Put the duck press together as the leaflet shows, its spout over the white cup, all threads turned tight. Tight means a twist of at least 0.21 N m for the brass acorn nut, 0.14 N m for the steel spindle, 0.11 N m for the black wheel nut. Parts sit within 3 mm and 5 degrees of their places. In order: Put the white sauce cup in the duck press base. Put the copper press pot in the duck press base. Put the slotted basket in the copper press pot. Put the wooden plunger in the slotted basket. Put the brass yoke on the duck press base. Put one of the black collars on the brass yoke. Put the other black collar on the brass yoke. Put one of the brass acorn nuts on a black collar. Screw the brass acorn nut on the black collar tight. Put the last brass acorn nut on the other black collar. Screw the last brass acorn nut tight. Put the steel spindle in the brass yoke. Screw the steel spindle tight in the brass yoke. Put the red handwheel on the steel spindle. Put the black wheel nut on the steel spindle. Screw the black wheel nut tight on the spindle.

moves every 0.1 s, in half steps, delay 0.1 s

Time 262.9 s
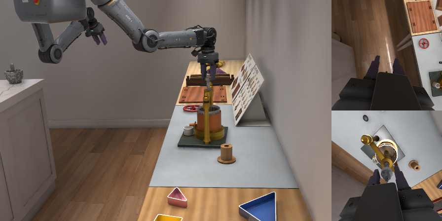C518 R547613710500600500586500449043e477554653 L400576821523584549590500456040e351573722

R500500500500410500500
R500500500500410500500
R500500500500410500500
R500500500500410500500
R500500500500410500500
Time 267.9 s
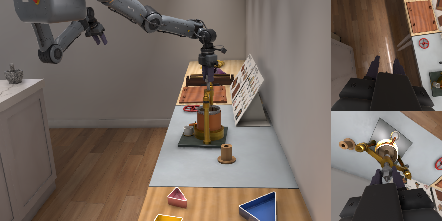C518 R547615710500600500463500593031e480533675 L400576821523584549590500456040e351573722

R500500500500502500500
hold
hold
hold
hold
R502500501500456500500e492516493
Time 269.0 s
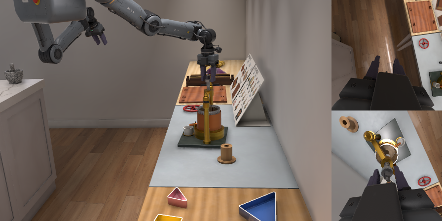C518 R547615710500600500412500547043e479538672 L400576821523584549590500456040e351573722

R498500499500396500500
R498502499500396500500
R502502501502396501500
R503500500502396501500
R500500500500396500500
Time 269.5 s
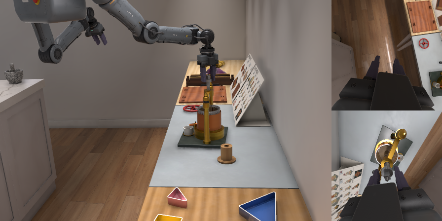C518 R547615710500600500413500451043e477547664 L400576821523584549590500456040e351573722

R498500499501396498500
R500500500502398501500
R501500498500398500500
R502500501500396500500
R500502500500396500500
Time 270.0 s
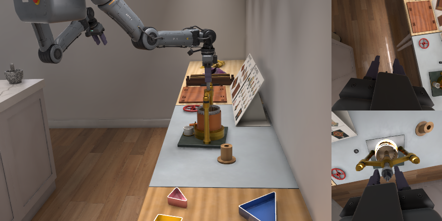C518 R547615710501600500505500400043e476553656 L400576821524584549590500456040e351573722

R500500500502398501500
R500500500502398501500
R500500500500396500500
R500500500500396500500
R500500500500398500500
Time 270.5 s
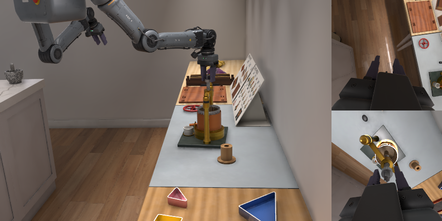C518 R547615710500600500587499450043e477554653 L400576821523584549590500456040e351573722

R502500501500398500500
R500500500500396500500
R500500500500396500500
R500500500500396500500
R500498500499396502500
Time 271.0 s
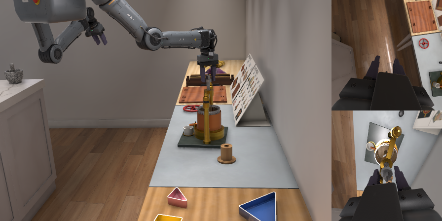C518 R547616710501600500589499546043e483550652 L400576821523584549590500456040e351573722

R500500500499398502500
R502500501502398501500
R500500500502398501500
R500498500500396500500
R500500500500396500500e524472502
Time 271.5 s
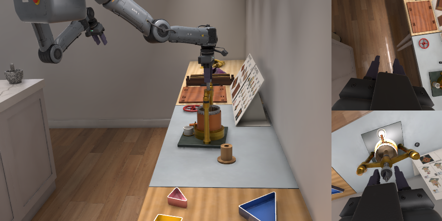C518 R547615710501600500509500600043e491542652 L400576821523584549590500456040e351573722

R501500498499398502500
R500500500499396502500
R500498500500404500500
R498500499500442500500
R498502499500480500500
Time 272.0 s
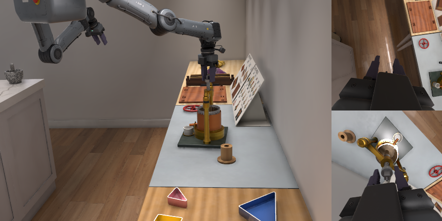C518 R547615710501600500426501567043e496535652 L400576821523584549590500456040e351573722

hold
hold
R500500500500502500460
R500500500500500500460
R500500500500500500460
